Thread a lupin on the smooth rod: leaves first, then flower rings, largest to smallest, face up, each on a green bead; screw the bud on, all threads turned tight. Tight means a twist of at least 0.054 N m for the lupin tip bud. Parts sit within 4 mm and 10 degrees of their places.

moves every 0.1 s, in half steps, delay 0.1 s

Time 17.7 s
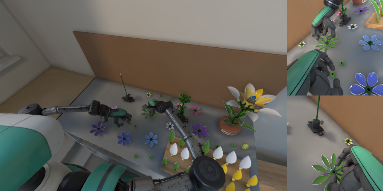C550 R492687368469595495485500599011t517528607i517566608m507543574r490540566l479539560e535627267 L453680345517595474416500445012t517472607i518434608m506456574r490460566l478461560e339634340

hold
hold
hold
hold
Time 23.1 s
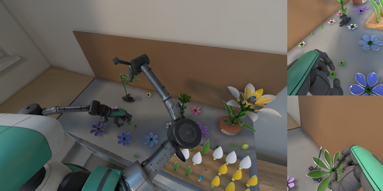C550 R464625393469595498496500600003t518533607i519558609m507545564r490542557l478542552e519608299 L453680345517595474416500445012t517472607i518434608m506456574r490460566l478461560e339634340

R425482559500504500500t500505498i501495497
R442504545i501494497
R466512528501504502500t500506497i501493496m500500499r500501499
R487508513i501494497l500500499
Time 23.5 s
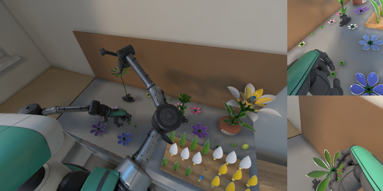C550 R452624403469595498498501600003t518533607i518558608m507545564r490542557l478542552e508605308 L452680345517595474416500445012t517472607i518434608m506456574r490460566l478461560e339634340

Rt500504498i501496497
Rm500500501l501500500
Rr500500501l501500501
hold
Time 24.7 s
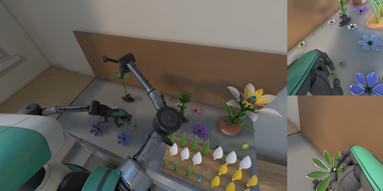C550 R452635403469595499498500600004t518533607i518558608m507545565r490543557l478542552e509610308 L453680345517595474416500445012t517472607i518434608m506456574r490460566l478461560e339634340

R500592500t500506497i501495498e512532493
R500590500i501496498l500500499e508534494
R500592500t500505498e506538495
R500588500m500500501l500500501e503536495
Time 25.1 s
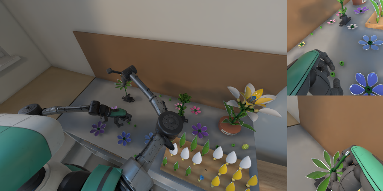C550 R452654403469595499498500600004t518533607i519558608m507545564r490543557l478542551e512617306 L453680345517595474416500445012t517472607i518434608m506456574r490460566l478461560e339634340

R500592500t500505497r500500501e500538497
R498588501e497534497
R500582500
R500570500i500496498
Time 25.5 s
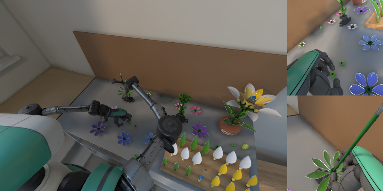C550 R452674403469595499498500600004t518533607i519558608m507545565r490543558l478542553e512626305 L453680345517595474416500445012t517472607i518434608m506456574r490460566l478461560e339634340

R500552500
R498532501
R500512500
R500504500t501505497i501495497
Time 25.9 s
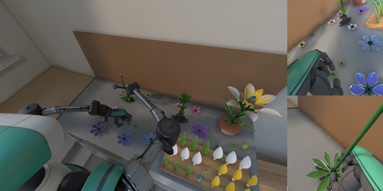C550 R452681402469595499498500600004t517533607i518558608m507545565r490543558l478542553e511629305 L453680345517595474416500445012t517472607i518434608m506456574r490460566l478461560e339634340

Rt501506497m500500499r500500499l501500499
Rt501505497
Rt501506497l500500499
Rt500507496i501493496m500500499r500500499 L502506506
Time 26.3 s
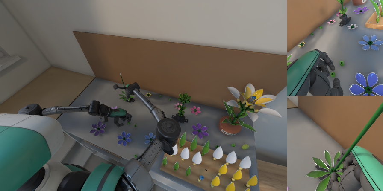C550 R452681402469595499498500600004t518533607i518558608m507545564r490543557l478542552e511629305 L453680345517595474416500445012t517472607i518434608m506456574r490460566l478461560e339634340

Rt501508496 L510518515
Rr500501499 L515530524
L518534529
Ri502492496 L515534524
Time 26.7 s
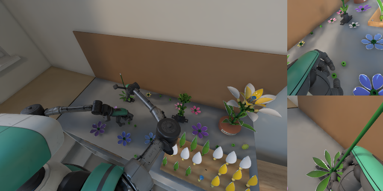C550 R452681402469595499498500600003t518533607i518558608m507545563r490543556l478542551e511629305 L455685349517595474416500445012t517472607i518434608m506456574r490460566l478461560e342636340

L510530515
L505522509
hold
hold
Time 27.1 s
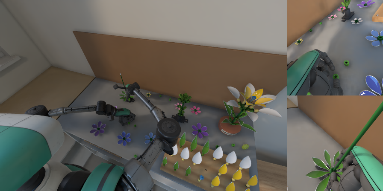C550 R452681402469595499498500600003t518533607i519558608m507545563r490543556l478542551e511629305 L457690351517595474416500445012t517472607i518434608m506456574r490460566l478461560e344638340

hold
Ri500493496l500500499
Rt500507497i500494497
Rt500506497 L500502500
Rt500507496 L500506500
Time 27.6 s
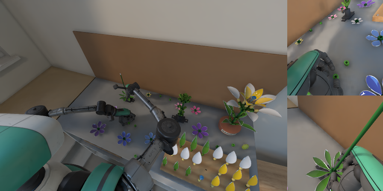C550 R452681402469595499498500600003t518533607i518558608m507545563r490543556l478542551e511629305 L457690351517595474416500445012t517472607i518434608m506456574r490460566l478461560e344638340

L500508500
L500508500
Rt501508496i502493496 L500510500
Rt501509495i502492495 L500510500
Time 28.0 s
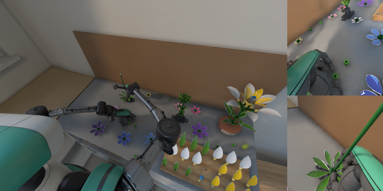C550 R452681402469595499498500600003t518533607i518558608m507545563r490543556l478542550e511629305 L457691351517595474416500445012t517472607i518434608m506456574r490460566l478461560e344639340

L498510501
Ri501492496 L498508501
Rt500507496i500493496 L500510500
R500500500t500505498i500495498 L500498500
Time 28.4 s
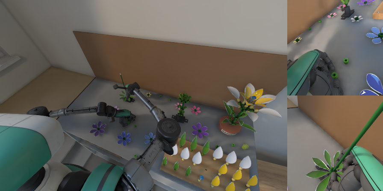C550 R452681402469595499498500600003t518533607i519558608m507545563r490543556l478542550e511629305 L457693351517595474416500445012t518472606i518434608m506456574r490460566l478461560e344640340

hold
Rt501505497l501500501
hold
R500500500
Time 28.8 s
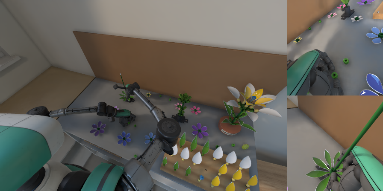C550 R452681402469595499498500600003t518533607i518558608m507545563r490543556l478542551e511629305 L457692351517595474416500445012t518472607i518434608m506456574r490460566l478461560e344640340

hold
Rt500504498i501496498m500500501r500499501
Rl500500501 L500498500
Rm500500502r500499501 L498496501t500495500i500505500
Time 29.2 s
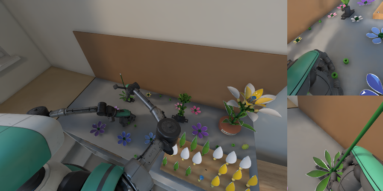C550 R452681402469595499498500600004t518533607i519558608m507545564r490543557l478541552e511629305 L457692351517595474416500445012t518472607i518434608m506456574r490460566l478461560e344640340

hold
Li500505500
Lt500498500i501505500
Li501505500
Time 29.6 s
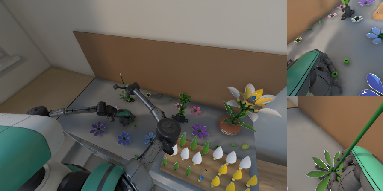C550 R452681402469595499498500600004t518533607i519558608m507545565r490542557l478542552e511629305 L456692352517595474416500445005t518467607i518439608m506456574r490460566l478461560e344640340

Lt500501500i500501500
Lt500499498i500502498m500500499r500500499l501500499
Lt501496497i501504497m500500497r500500497l501500497
Lt501494496i501506496
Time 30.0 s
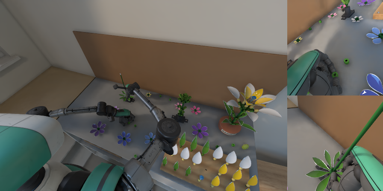C550 R452681402469595499498500600004t518533607i519558608m507545565r490542557l478542552e511629305 L456692352517595474416500445004t517467606i518441607m506456573r490460565l479461559e344640340

Li501506497m500500497r500500497l501500497
Lt500493498i501508497m500500497r500500497
Lm500500497r500500497l500500498
Lm500500497r500500497l500500498
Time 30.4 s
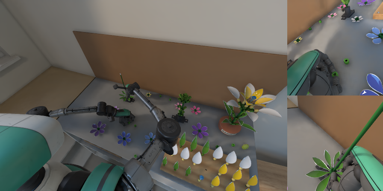C550 R452681402469595499498500600004t518533607i519558608m507545565r490542557l478542552e511629305 L456692352517595474416500445003t518466606i518442608m506456569r490460562l479460556e344640340

Lm500500497r500500497l500500498
hold
Rt500503498i500497498 Lm500500497r500499498l500499498
Rt500501499i500499499
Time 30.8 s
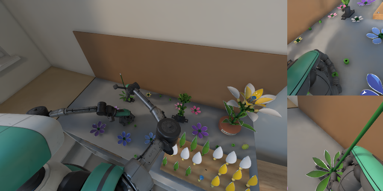C550 R452681402469595499498500600004t518533607i518558608m507545565r490542557l478542552e511629305 L456692352517595474416500445003t518466606i518442608m506456565r490460558l479460553e344640340

Rt500499500i500501500
Rt500498500 Lm500499498r499499499l500499499
Rt500497500i500502500
Rt500494501i499507500m500499503r500500502l500499502
